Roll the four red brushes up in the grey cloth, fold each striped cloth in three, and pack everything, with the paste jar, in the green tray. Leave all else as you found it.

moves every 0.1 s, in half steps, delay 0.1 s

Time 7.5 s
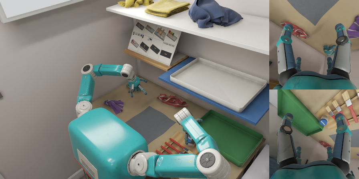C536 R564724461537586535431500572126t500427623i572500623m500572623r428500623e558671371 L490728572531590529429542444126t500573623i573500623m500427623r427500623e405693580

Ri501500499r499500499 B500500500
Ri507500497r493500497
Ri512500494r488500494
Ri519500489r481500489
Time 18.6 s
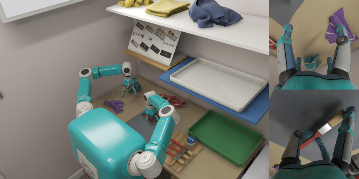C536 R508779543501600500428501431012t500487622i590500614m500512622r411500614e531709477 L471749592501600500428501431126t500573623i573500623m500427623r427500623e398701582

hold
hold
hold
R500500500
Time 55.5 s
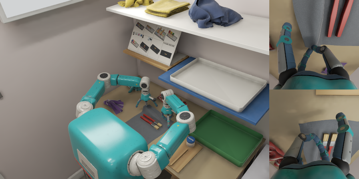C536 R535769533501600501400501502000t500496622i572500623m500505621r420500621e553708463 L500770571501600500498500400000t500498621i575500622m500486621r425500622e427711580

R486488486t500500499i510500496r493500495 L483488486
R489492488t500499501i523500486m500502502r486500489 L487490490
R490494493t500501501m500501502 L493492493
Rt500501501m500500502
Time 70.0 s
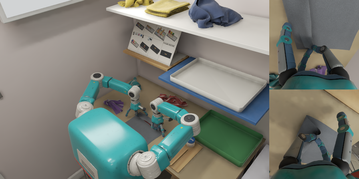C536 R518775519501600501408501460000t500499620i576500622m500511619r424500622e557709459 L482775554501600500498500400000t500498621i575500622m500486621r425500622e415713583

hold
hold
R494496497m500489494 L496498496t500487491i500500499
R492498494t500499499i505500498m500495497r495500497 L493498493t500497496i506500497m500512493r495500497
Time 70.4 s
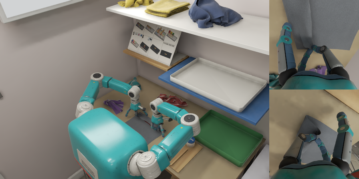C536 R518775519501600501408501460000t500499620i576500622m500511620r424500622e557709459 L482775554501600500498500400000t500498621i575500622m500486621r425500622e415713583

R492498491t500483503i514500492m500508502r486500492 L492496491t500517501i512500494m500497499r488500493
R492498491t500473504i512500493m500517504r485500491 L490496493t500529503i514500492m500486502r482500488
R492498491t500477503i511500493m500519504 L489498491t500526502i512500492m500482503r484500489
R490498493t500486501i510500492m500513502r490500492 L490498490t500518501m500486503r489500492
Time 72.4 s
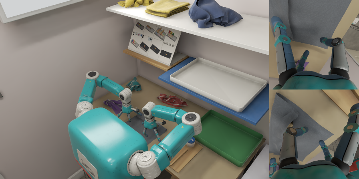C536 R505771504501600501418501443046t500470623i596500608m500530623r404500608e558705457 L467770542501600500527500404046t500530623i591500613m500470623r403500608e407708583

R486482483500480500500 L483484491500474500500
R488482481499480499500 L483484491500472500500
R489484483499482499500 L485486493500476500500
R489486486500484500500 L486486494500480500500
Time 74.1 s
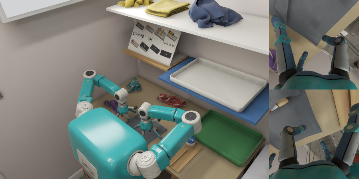C536 R499767498501600501456501410060t500464623i596500608m500536623r404500608e557703458 L462768538501600500558500419060t500536623i591500613m500463623r403500608e404707583

R492502500500468500500 L496506490
R493502498500468500500 L497506491500496500500
R492502497500468500500 L497506491500494500500
R490502498500468500500 L497506491
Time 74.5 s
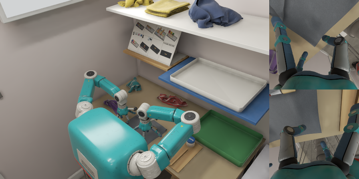C536 R498768498501600501479501402060t500464623i596500608m500537623r404500608e557705459 L461770536501600500561500421060t500536623i591500613m500463623r403500608e405708583

R490502498500468500500 L497506491500496500500
R492502500500468500500 L497504491500494500500
R493502498500468500500 L497504491
R493502498500468500500 L495506491500496500500
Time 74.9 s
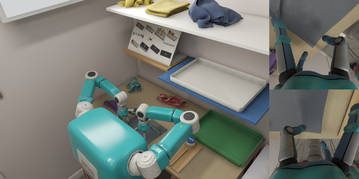C536 R496769498501600501503501400060t500464623i596500608m500537623r404500608e556706460 L461771535501600500564500423060t500536623i591500613m500463623r403500608e407709583

R490502498500468500500 L495506491500494500500
R490502498500468500500 L497506491
R492502500500468500500 L497506491500496500500
R492504500500468500500 L497508491500496500500e504520501
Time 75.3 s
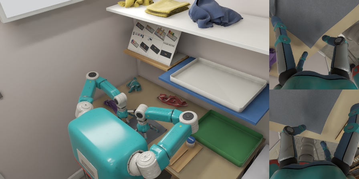C536 R494770498500600500528500404060t500464623i596500608m500537623r404500608e555707461 L460773533500600500567500425060t500536623i591500613m500463623r403500608e408711583

R490502498500470500500 L499510493500496500500e506536500
R492502497500470500500 L497510494e504538499
R493502498500468500500 L499510496500498500500e500534500
R492502500500468500500 L499510496e500524500
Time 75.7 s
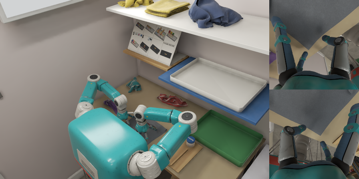C536 R492771498500600500550500413060t500464623i596500608m500537623r404500608e554708462 L460776531500600500569500427060t500537623i591500613m500463623r403500608e408718583

R492504500500470500500 L499510496
R490514498500474500500 L499510496
R490526498500480500500 L500508497
R493530501 L500506497
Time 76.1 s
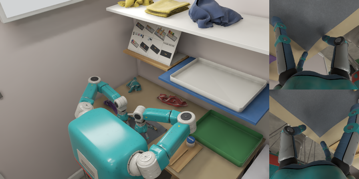C536 R491774498500600500567500426060t500464623i596500608m500537623r404500608e552710463 L460779531500600500569500428060t500537623i591500613m500463623r403500608e409721583

R493528501
R494516500 L500500500
hold
hold
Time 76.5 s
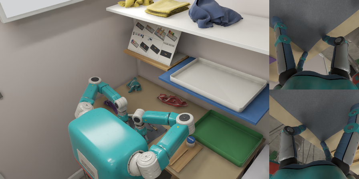C536 R490779498501600500569500428060t500464623i596500608m500537623r404500608e551713464 L460780531500600500569500428060t500536623i591500613m500463623r403500608e409721583

hold
R500500500 L499498499
R501502501 L500500500
R503504503 L501504501
R503504503 L503504500
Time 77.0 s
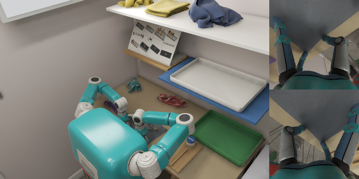C536 R490780499500600500569500427060t500464623i596500608m500537623r404500608e552713464 L460780531500600500569500428060t500537623i591500613m500463623r403500608e409722583

R501504501 L503504500
R501502501 L503504500
R500502503 L500502500
hold
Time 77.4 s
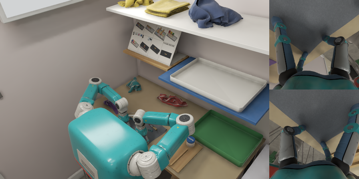C536 R490781499500600500569500427060t500464623i596500608m500537623r404500608e552714464 L461781531500600500569500428060t500537623i591500613m500463623r403500608e409723583

L500500500
R500500500
Rt500499500
hold
Rt500504500m500496500 Lt500496500i505500495m500504500
Rt500505500m500495500 Lt500495500m500505500
Lt500495500
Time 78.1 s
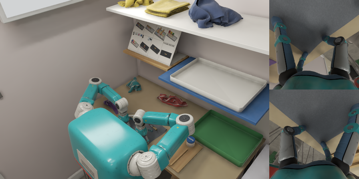C536 R490781500500600500569500427057t500465623i596500608m500536623r404500608e552714464 L461781531500600500569500428058t500535623i592500612m500464623r403500608e409723583

Rt500505500m500495500 Lt500495500m500505500
Rt500506500m500495500 Lt500495500m500505500
Lt500494500
R501500499t500501499m500495500 Lt500494500m500501500
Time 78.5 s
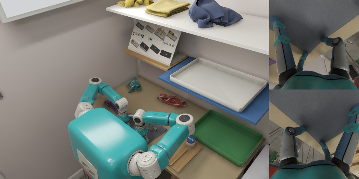C536 R490781500500600501569500427050t500467624i596500608m500531623r404500608e552714464 L461781531500600500569500428052t500531624i592500612m500466623r403500608e409723583

Rm500495500 Lt500496500
Rm500495500 Lt500493498i503500497m500509498r501500501
Rm500495500 Lt500487495i501500499m500517495r503500503
Rm500495500 Lt500484493i498500502m500523492r506500505
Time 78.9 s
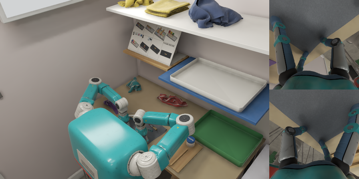C536 R491781500501600500569500427047t500467623i596500608m500528623r404500608e552714464 L461782531500600500569499428038t500524622i592500612m500473622r404500609e409723583

Rm500495500 Lt500487495i496500503m500518494r507500505
Rm500499499 Lt500492497i496500503m500511496r506500505
Rt500506499i499500501m500491497r501500501 Lt500507505i507500494m500492506r495500496
Rt500511497i497500502m500484494r505500504 Lt500506506m500493507
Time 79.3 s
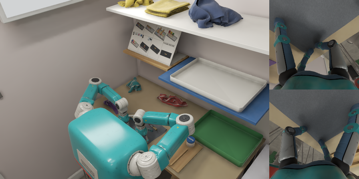C536 R491781500501600500569500427044t500469623i596500609m500526623r404500608e552714464 L461782531500600500569500428012t500513619i589500615m500488618r409500613e409723583

Rt500514496i495500504m500480492 Lt500503505i507500494
Rt500512496i495500504m500484493r505500504 Lt500496502m500501502
Rt500495503i498500502m500508505r501500501 L499498499t500494501m500504501
Rt500497504i505500497m500507507r495500496 Lt500493500m500505500
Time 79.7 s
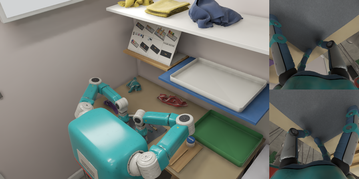C536 R491781500500600500569500427015t500481620i591500612m500509617r409500613e552714464 L461781531501600500569499428018t500515624i596500609m500483623r404500609e409723583

Rm500506506r495500496 Lt500493499m500506500
Rt500503501m500499502 Lt500499499m500506500
Rt500505500m500496500 Lm500506500
Rt500505500m500495500 Lm500506500
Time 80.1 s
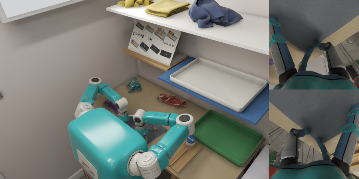C536 R491781500500600500569500427023t500480623i596500609m500516623r404500609e552714464 L461781531500600500569500428009t500511623i596500609m500489624r404500609e409723583

Rt500497500m500508500 L501498499t500504500m500496499
R500498500t500487500m500520499 L501498499t500512500m500485498
R500496500t500482500m500529498 L499496499t500520500m500474498
R499494499t500483500m500527498 L499494499t500521500m500476500
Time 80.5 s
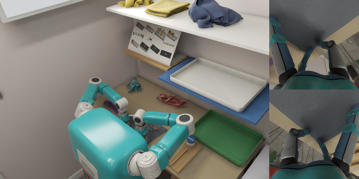C536 R491781500500600500569500427046t500471623i596500609m500530623r404500609e552714464 L461781531500600500569500428031t500523623i596500609m500478622r404500609e409722583

Rt500491500m500510500 Lm500485501
Rt500498500m500499501
hold
Rm500496501 Lm500499500
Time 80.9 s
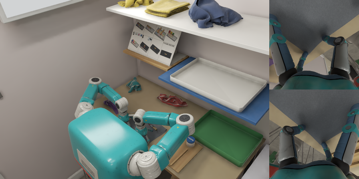C536 R491781500500600500569500427063t500463623i596500609m500539623r404500609e552714464 L461781531500600500569500428060t500537623i596500609m500464623r404500609e409722583

hold
hold
Rm500499500
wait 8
R499500499 L499500499
R499504499 L499504499
R499504499 L499504499
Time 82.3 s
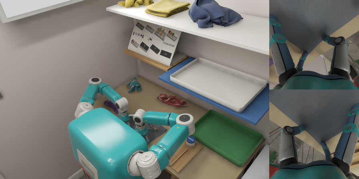C536 R491781500501600500569500427061t500463623i596500609m500537623r404500609e552714464 L461781531500600500569500428061t500537623i596500609m500463623r404500609e409723583

R500504500 L499504499
hold
R499506499
hold
R500506500499500501500
hold
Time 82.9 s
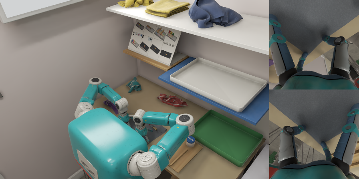C536 R491781500500600500569500427061t500463623i596500609m500537623r404500609e552714464 L461782531500600500569500428061t500537623i596500609m500463623r404500609e409723583

hold
Rt500505500m500495500 L500504500t500495500m500505501
R497506500
L500504497m500505500
R497506503m500494499 L501506496t500494500m500501500
Rt500510497i496500503m500483496r503500503
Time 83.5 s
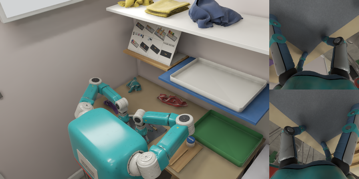C536 R490781500500600500569500427060t500465623i596500609m500538623r404500609e551714464 L461781531500600500569500428058t500534623i596500609m500462623r404500609e410723583

R496506501t500516494i495500504m500474492r505500504 L501506499t500495500m500501500
Rt500518494i495500504m500475492r505500504 L501506499t500499500
R500504500t500516495i495500504m500483494r505500504 L500506497t500492498i498500501m500512498r501500500
Rt500510498i495500504m500489497r505500504 Lt500486495i495500504m500522495r503500503
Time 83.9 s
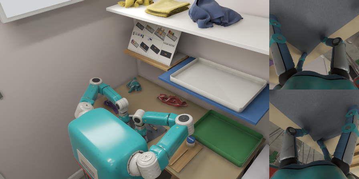C536 R490782500500600500569500427020t500481618i591500612m500514616r409500613e551715465 L462781531500600500569500428058t500531623i596500609m500459623r404500609e411723583

Rt500507499i494500504m500493499r506500504 Lt500482493i495500504m500529491r505500504
Rt500506499i494500504m500494499r506500504 Lt500485494i495500504m500526492r505500504
R499496499t500506499i494500504m500494499r505500503 L501500499t500489496i495500504m500517494r505500504
Rt500507499i494500503m500493498r505500503 Lt500492499i494500504m500509498r505500504
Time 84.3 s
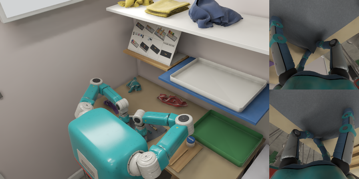C536 R490782501500600500569500427001t500491616i585500617m500505614r415500617e551715465 L462783530500600500569500428013t500513617i590500613m500486616r409500613e411724583

Rt500507499i494500503m500492498r505500503 Lt500494499i494500504m500506499r506500504
Rt500509498m500490497r504500502 Lt500495499i494500504m500505499r506500504
Rt500510497i494500503m500488495 Lt500494499i494500503m500506499
Rt500512495m500487493r502500501 Lt500492499i494500503m500508498r504500503
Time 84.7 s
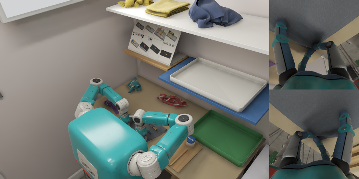C536 R490782501500600500569500427000t500492619i580500620m500505617r420500620e551715465 L462782530500600500569500428000t500506617i584500618m500493615r416500618e411724583

Rt500513494m500485492r503500501 Lt500491498i494500503m500509497
Rt500513493m500484490 Lt500489496i495500502m500512495r502500501
L497500500t500488495i496500502m500514494r498500499
Rr502500501 Lt500488494m500514493
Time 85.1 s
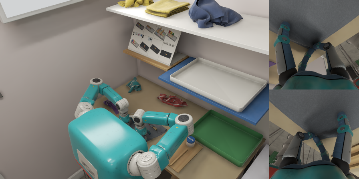C536 R490782501500600500569500427000t500494621i576500622m500505619r424500621e551715465 L462782530501600500569499428000t500505620i577500621m500492618r419500620e411724583

Lt500487493m500515491
Lt500487492m500516490
hold
hold
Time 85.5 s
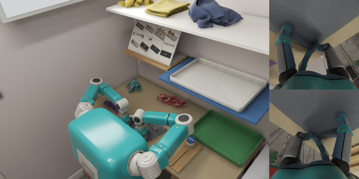C536 R490782501500600500569500427000t500494621i576500622m500505619r425500622e551715465 L462782530501600500569499428000t500504621i575500622m500492619r416500618e411723583

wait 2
R504492499 L497492500
R506480500 L500478503
R508466506 L507464507
R513456510 L511456512
